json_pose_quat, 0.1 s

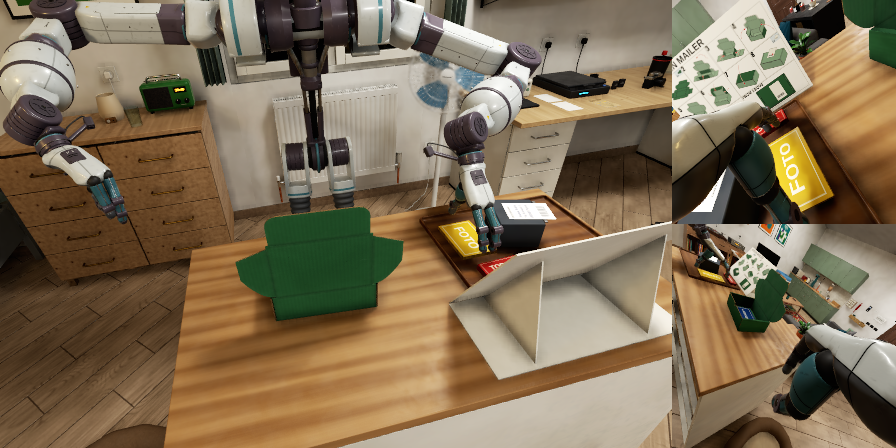R 520 -504 197, 10 13 -99, 71 69 16, 24, tips 21 27 153, 22 89 154, 8 55 93. L 546 348 47, -1 0 -100, -99 -11 1, 119, tips 22 28 144, 30 -143 144, 6 -144 145. Base. Camera 1293 -69 640, -81 7 -57, 13 99 -5
{"right": {"position": [0.520, -0.504, 0.197], "rotation": [0.022, 0.386, 0.919, 0.080], "gripper": 0.024, "thumb": [0.021, 0.027, 0.153], "index": [0.022, 0.089, 0.154], "middle": [0.008, 0.055, 0.093]}, "left": {"position": [0.546, 0.348, 0.047], "rotation": [0.003, 0.744, -0.669, -0.002], "gripper": 0.119, "thumb": [0.022, 0.028, 0.144], "index": [0.030, -0.143, 0.144], "middle": [0.006, -0.144, 0.145]}, "base": [0.000, 0.000, 0.000]}

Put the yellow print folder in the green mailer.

{"right": {"position": [0.520, -0.504, 0.198], "middle": [0.008, 0.054, 0.094]}, "left": {"position": [0.546, 0.348, 0.024], "rotation": [0.002, 0.744, -0.668, -0.001], "middle": [0.006, -0.144, 0.146]}}
